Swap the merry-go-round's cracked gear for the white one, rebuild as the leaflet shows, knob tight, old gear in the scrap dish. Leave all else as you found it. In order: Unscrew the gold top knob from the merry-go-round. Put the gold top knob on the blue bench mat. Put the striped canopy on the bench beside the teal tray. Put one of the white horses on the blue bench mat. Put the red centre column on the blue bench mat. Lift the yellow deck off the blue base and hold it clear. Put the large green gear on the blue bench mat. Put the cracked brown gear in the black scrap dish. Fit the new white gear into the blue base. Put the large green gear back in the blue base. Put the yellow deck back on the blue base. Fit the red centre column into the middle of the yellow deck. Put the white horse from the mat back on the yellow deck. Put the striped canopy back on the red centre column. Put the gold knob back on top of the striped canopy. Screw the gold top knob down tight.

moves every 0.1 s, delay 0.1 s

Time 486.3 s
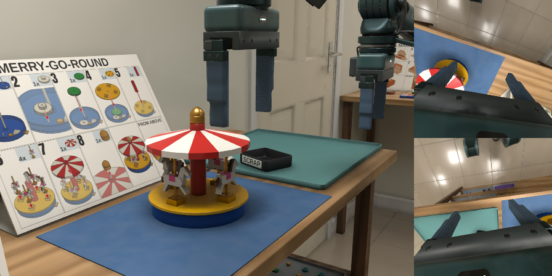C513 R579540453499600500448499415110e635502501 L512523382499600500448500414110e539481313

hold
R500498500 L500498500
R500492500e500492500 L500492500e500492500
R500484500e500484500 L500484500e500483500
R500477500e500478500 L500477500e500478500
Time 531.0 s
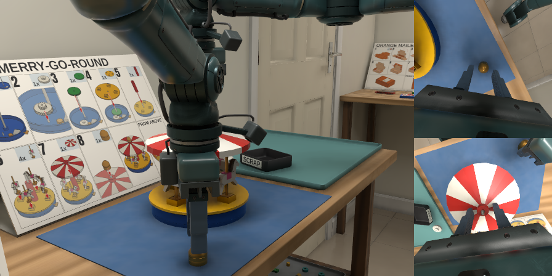C513 R496536431500600500441500419044e564483463 L496565384499600501513501401042e482477317

R500500500500500500460 L496486500500512500482e501490498
L494485500500516500500
L493481500500518499500
L492478500500519500500
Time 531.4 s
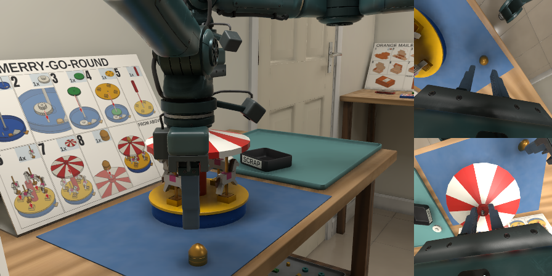C513 R496536431500600500441500419025e564483463 L494557384499600501498501400031e482473314

R500498500 L491478499500519500500
R500491500 L492478499500519500500
R500481500 L492479499499519500500
R500472500 L492479500500518500500
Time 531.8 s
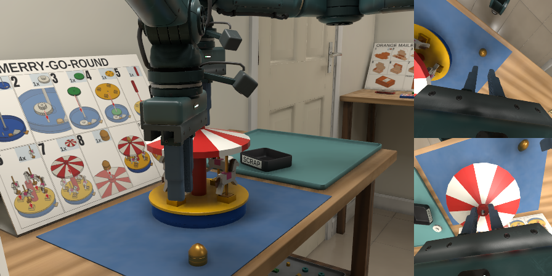C513 R496535431500600500441500419025e564482463 L491548383500600501470501405024e483469311

R500469500 L492480500500517500500
R500474500 L493483500500515500500e502491498
R500482500 L495487500500512500500
R500491500 L497491500500508500500
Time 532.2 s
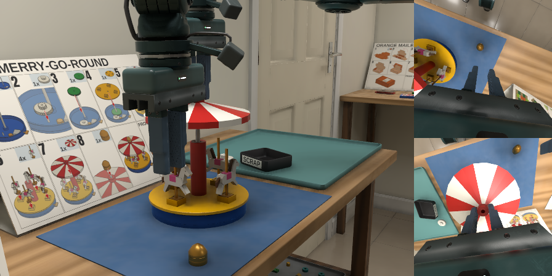C513 R496525431500600500441499419025e564476462 L488540383500600501449501414024e484466309

L497495500500504500500
L498497500500502500500
hold
hold
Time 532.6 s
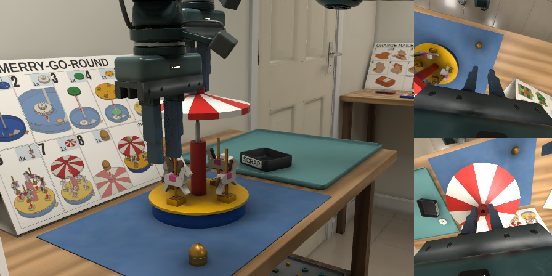C513 R496521431500600500441500419025e564475462 L487537383500600500441501420024e484465309

hold
R503489502 L507501512500501500500
R508480507 L514501525500502500500
R520486518500502500500 L522500538499503500500
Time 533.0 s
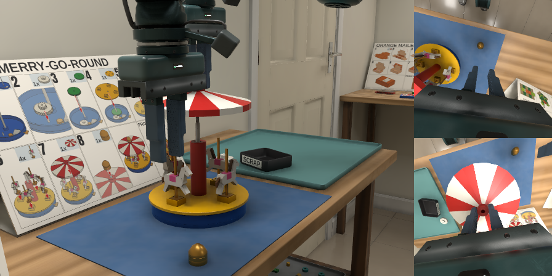C513 R497518431500600500441500419025e564474462 L488537386500600501440501420024e484465311

R532501527500503499500 L525500545499504501500e499495551
R539510532500504499500 L527500549500505501500e503494555
R541514534500504500500 L527499549501505500500
R541517535500504500500 L525499544501504500500
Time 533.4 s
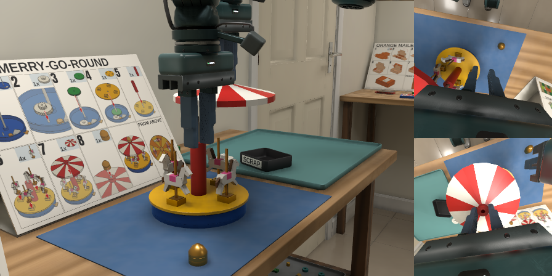C513 R510519443500600500438500422025e574474474 L499537405500600500435500424024e483463331

R540517537500504499500 L521500537500503500500
R540517538500503499500 L515500527500502500500
R539517538500503499500 L510500518501502500500
R537517539500504499500 L505500509
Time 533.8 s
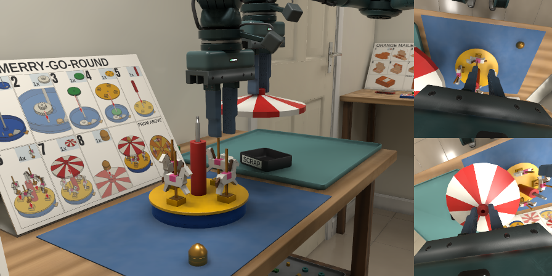C513 R527526458500600500434500425025e593479487 L507537420500600500432500427024e487464348

R535516540500504500500
R533517541500504500500 L500500501500500500500
R533517543500504500500
R531517544500503500500
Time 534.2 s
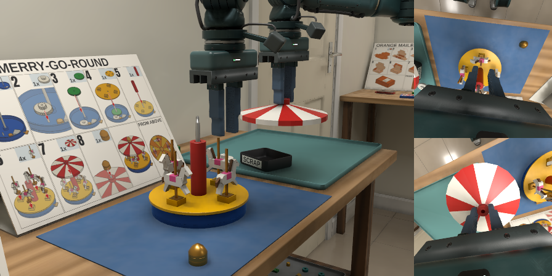C513 R542533475500600500429500429025e612482493 L508537421500600500431500427024e487465350

R530516546500503500500
R528516545500504499500
R527517546500504499500
R525518547501504500500
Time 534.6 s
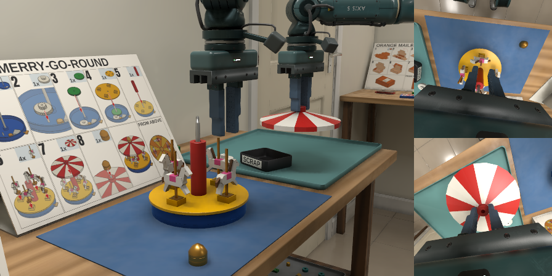C513 R554540494500600499426500433025e628485494 L508537421500600500431500427024e487465350

R524518547501504500500e520501498
R522525543500504500500e514502498
R519532536500503500500e506505499
R513536524
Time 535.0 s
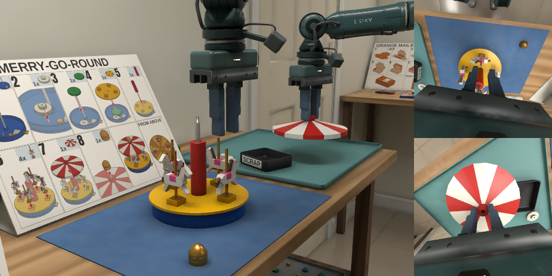C513 R564550513500600499422500437025e635486493 L508537421500600500431500427024e487464350

R507535513
R502527505
R501519501
R499509499
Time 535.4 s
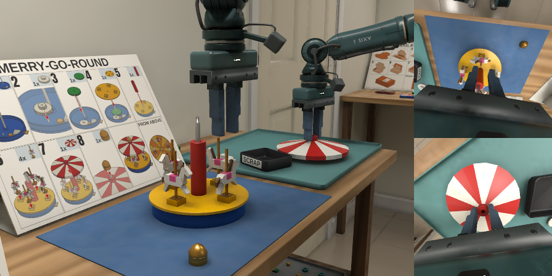C513 R567563519500600500422500437025e635490493 L508537421500600500431500427024e487464350

R500504499
hold
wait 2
R500499500500500500519 L500504501500497500500
L501508503500494500500
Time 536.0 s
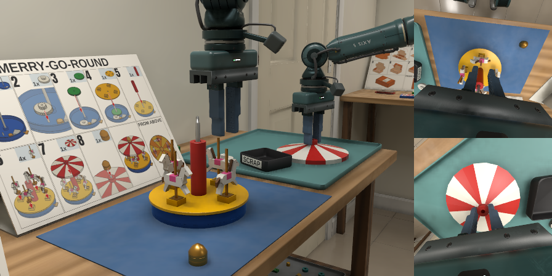C513 R567565518500600500422500437025e635491493 L508537421500600500431500427024e487464350

L501510503500493500500
R499498500 L501510502500493500500
R499488500 L501512501e501503504
R498475498 L501514501500498500500e501504504
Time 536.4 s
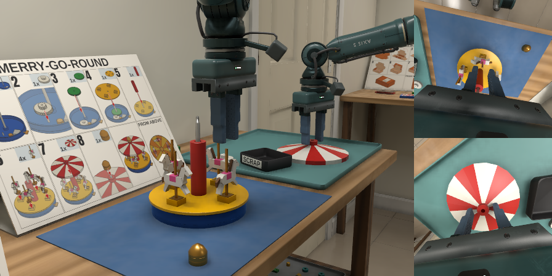C513 R567564518500600500422500437044e635490493 L508540422500600500437500422024e487466351

R495463492 L500515500e500505502
R488458484 L500514499
R480462474500497500503 L500508500
R474471465500493500500 L500503500500500500476
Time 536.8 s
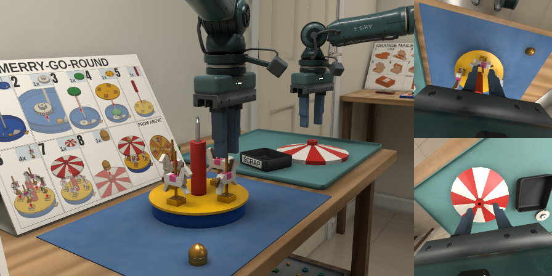C513 R565553516500600500422500437044e635486493 L509546422500600500440500420024e488468353

R471479459500493500500 L499501500
R469482458500494500500
R469484458500494499500
R469484458500494499500
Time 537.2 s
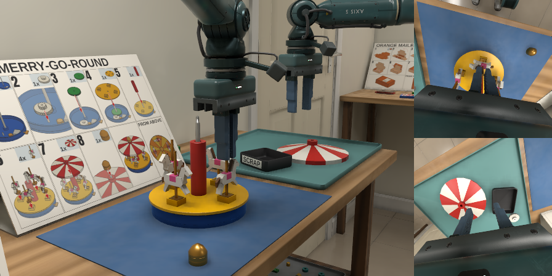C513 R553540499500600501428500431047e627485494 L509547422500600500440500420005e488469353

R469484458500494500500e467492498
R469483458499494501500 L500498500
R470484459500494500500 L500492500
R471485462500495500500 L500485500
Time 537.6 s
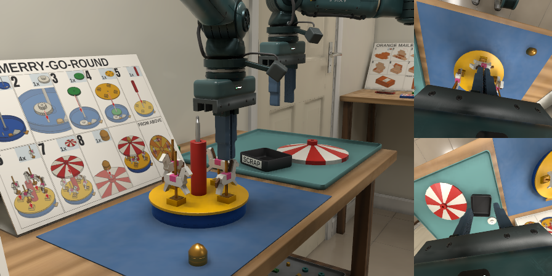C513 R539533481500600500434500425047e613482493 L509547422500600500440500420003e488470353

R475487466500495500500 L500485500
R481490474499496500500 L500489500
R487494482
R491496489500499500500 L500498501
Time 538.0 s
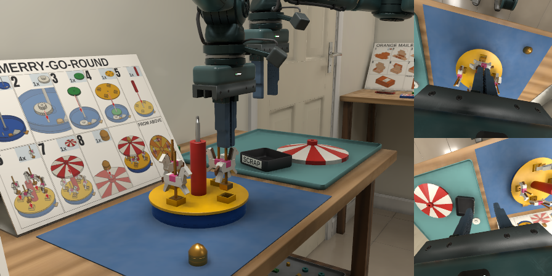C513 R529528467500600500440501420047e600480489 L508542422500600500440500420003e488467352

hold
hold
hold
hold
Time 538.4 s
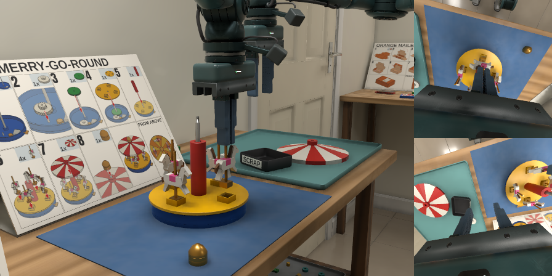C513 R527527464501600501441501420047e597479488 L508541422500600500440500420003e488467352

R493500492 L498501488500498500500
R485500483 L495502475500496500500
R475500473 L488503462500493500500
R470500467 L481504456500491499500
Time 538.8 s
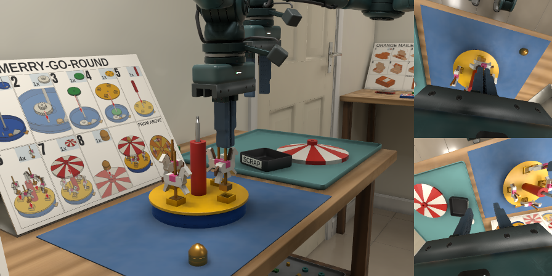C513 R524527461500600500441500420047e593479487 L508542418500600500442500419003e486466347

R467501464 L474505458499490499500e492499456
R467500464 L469505463499490500500
R467500464 L468504473499491500500
R469500466 L471503482500493500500
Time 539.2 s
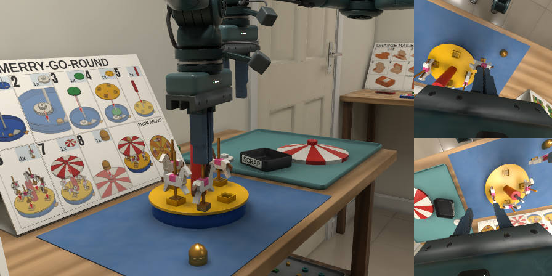C513 R510527446501600500441501420047e578479477 L497544400500600500454500411003e483467329

R473501470 L477504489500494500500
R478500477 L484506493500496500500
R484500483 L489514496
R490500489 L492522497500499501500
